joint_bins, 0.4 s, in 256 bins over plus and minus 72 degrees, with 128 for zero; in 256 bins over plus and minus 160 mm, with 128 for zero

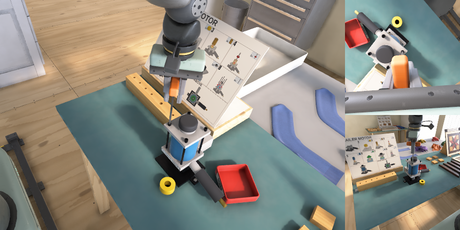R joints 10 16 9 107 -3 57 133, 503 -20 1093, 0 0 -100, -73 69 0, 19. Torso joints 574. Camera 200 -342 1474, 49 51 -71, 78 -62 9

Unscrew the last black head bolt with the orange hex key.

128 128 128 128 128 128 129 0 128
